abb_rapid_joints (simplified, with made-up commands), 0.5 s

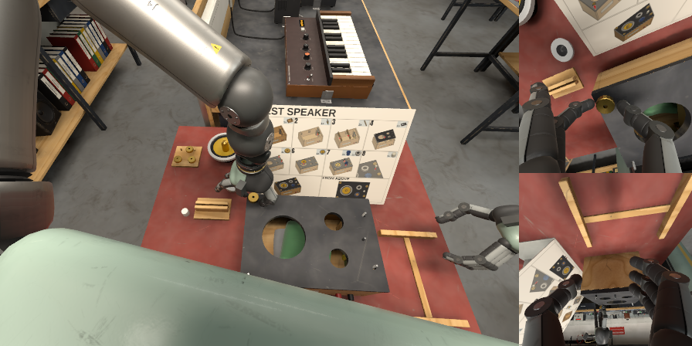R joints 111 91 -119 113 -73 30 -73, 363 -371 963, -6 57 -82, -99 -11 0, 70, tips 0 -45 145, 23 44 147, 0 43 147, -23 43 147. L joints 122 18 -125 133 -53 7 -87, 360 87 964, -1 1 -100, -26 -97 0, 32, tips 0 26 145, 23 -89 140, 0 -24 146, -23 -89 139. Torso joints 762. Base. Camera 121 13 1475, 52 12 -85, 23 -97 0
T_ROB_R: MoveAbsJ [110.8,91.4,-118.8,112.6,-72.9,29.9,-73.2], v10, fine, tool0;
T_ROB_R: g_MoveTo 70.2;
T_ROB_R: Set_thumb [0.0,-44.7,144.9];
T_ROB_R: Set_index [23.0,43.6,146.5];
T_ROB_R: Set_middle [0.0,43.2,146.8];
T_ROB_R: Set_ring [-23.0,43.2,146.6];
T_ROB_L: MoveAbsJ [121.7,18.0,-125.2,132.9,-52.8,7.3,-87.3], v10, fine, tool0;
T_ROB_L: g_MoveTo 32.3;
T_ROB_L: Set_thumb [0.0,26.3,144.7];
T_ROB_L: Set_index [23.0,-88.8,140.1];
T_ROB_L: Set_middle [0.0,-23.8,145.8];
T_ROB_L: Set_ring [-23.0,-89.2,138.7];
Set_torso [762.3];
Set_base [0.0,0.0,0.0];

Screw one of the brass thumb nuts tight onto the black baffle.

T_ROB_R: MoveAbsJ [110.9,91.4,-118.6,112.7,-73.1,30.0,-73.1], v10, fine, tool0;
T_ROB_R: g_MoveTo 70.9;
T_ROB_R: Set_thumb [0.0,-44.6,145.4];
T_ROB_R: Set_index [23.0,43.2,146.5];
T_ROB_R: Set_middle [0.0,43.3,146.8];
T_ROB_R: Set_ring [-23.0,43.7,146.6];
T_ROB_L: MoveAbsJ [119.2,20.0,-121.9,133.1,-56.6,6.6,-25.3], v30, fine, tool0;
T_ROB_L: g_MoveTo 33.2;
T_ROB_L: Set_thumb [0.0,26.6,144.6];
T_ROB_L: Set_index [23.0,-102.4,129.0];
T_ROB_L: Set_middle [0.0,-24.6,146.8];
T_ROB_L: Set_ring [-23.0,-102.8,128.9];
Set_torso [761.1];
